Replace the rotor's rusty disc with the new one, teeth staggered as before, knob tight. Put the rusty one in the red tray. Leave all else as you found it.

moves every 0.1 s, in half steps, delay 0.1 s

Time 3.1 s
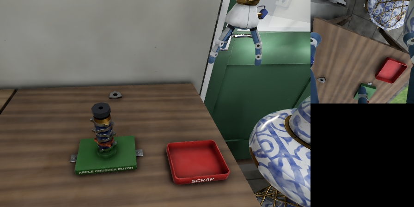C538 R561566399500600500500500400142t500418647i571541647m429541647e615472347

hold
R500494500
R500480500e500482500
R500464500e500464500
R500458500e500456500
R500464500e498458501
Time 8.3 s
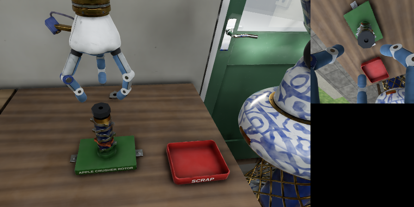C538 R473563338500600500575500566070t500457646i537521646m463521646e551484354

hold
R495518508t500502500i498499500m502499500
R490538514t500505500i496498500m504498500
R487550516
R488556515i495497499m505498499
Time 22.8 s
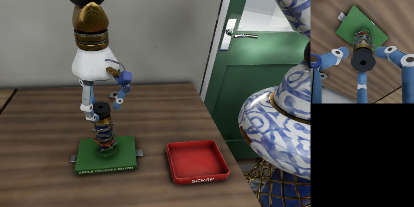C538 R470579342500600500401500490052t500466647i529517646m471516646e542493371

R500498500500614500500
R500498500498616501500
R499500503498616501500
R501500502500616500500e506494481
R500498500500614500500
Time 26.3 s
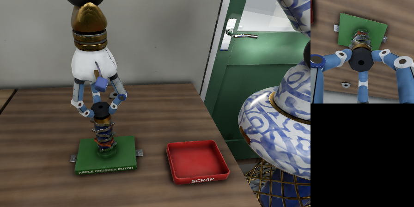C538 R469579341500600500400500491035t500473646i520514647m480514646e542493371

R506498504500386500500
R506498504500386500500t500514495i483482489m514487492e494512530
R504498505502384499500
R504498505502384499500
R505498507502386499500
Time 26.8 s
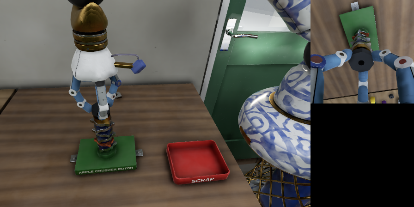C538 R469579341500600500463500407035t500473646i519514647m479514646e540496377

R503498508500386500500
R503498508500384500500t500515494i483481488e493518528
R502498506503384501500e493520526
R500498506503386501500
R500498506500386500500
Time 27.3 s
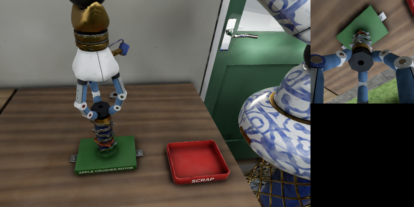C538 R470579341500600500567500425035t500472646i519514647m479514646e538501383

R500498506500394500500i485481489m515488492
R498498505503434501500
hold
R499498504500498500500
hold
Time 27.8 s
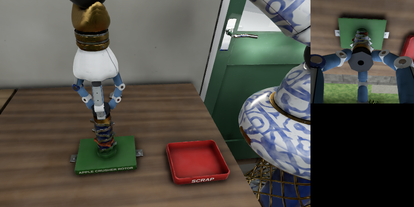C538 R470579341500600500595500468035t500472646i519513646m479513646e537503385

R500500500500500500500i485480489m514489493
hold
hold
R499500503
R500500500500500500500
hold
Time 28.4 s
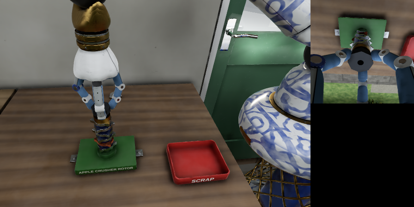C538 R470579341500600500595500469035t500472646i520513647m479513646e537503385

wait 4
Ri485481489m512489494
hold
hold
R499498503500502500500t500509497i490491495m507494497
R498498505500506500500t500501500i499499500m501500500
R496498506500512500500t500499500i501500500m499500500
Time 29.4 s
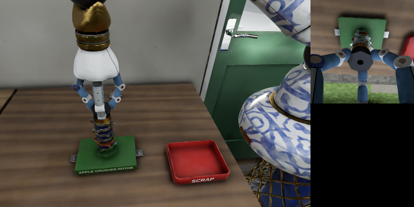C538 R470579341500600500595500467036t500471646i520512647m479513646e537503385

R497498503500520500500t500498500i502500500m499500500
R499500503500538500500i502500499m499499499
R498500501500558500500t500497500i502501500m498499500
R498500501500586500500t500496500i507504500m494500500
R499500503499608498500t500498500m493499500
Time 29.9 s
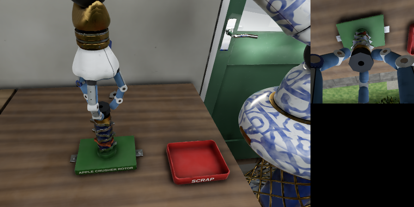C538 R470579341500600500576500435043t500468647i523514647m476517646e538500383

R500498500499614498500m494500500e506486481
R500498500500614500500m497500500
R500500500500616500500m500501500
R500500500500616500500
R500500500500616500500e506488481
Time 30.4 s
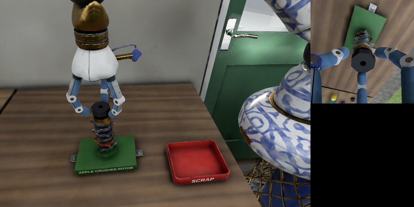C538 R470579342500600500476500403052t500466647i529517647m470517646e540496376

R500498500498616501500
R500500500497616499500
R500500500499616498500
R500498500500616500500
R500498500500616500500
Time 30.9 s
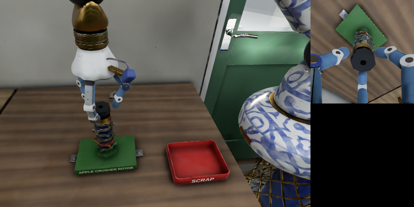C538 R469579342500600500402500479052t500466647i529517647m471517646e542492370

R500500500498614501500
R500500500498614501500e505494483
R501500502500616500500
R500498500500616500500
R500498500500616500500
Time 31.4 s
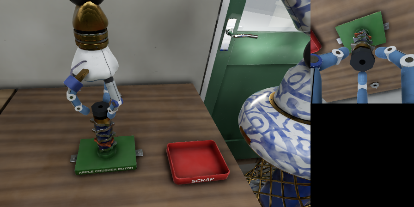C538 R469579342500600500438500579052t500466647i529517647m471517646e544491363

R500500500500616500500
R498500501500616500500
R500500500498614501500
R500500500498614501500e505496483
R501498502500608500500
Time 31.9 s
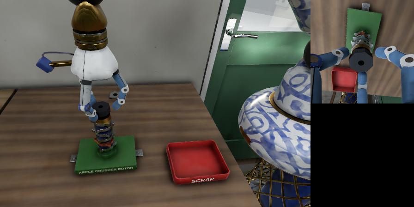C538 R469579342500600500543500590052t500466647i529517647m471517646e545490357

R501500502500568500500
R500500500500522500500
hold
hold
R500500500500498500500t500503500i497498500m502498500
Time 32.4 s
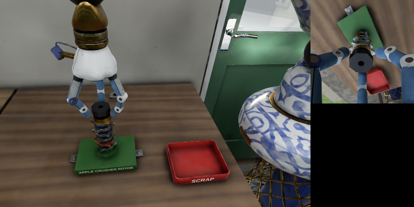C538 R469579342500600500575500566052t500466647i529517647m471517646e545490355

R500500500500496500500t500505500i495497500m504497500
R500498500500494500500t500505500i495497500
R500498500500494500500t500505500i495497500m504498500
R500500500500496500500t500505500i495497500m504498500
R500500500500496500500t500499500i495497500m504498500
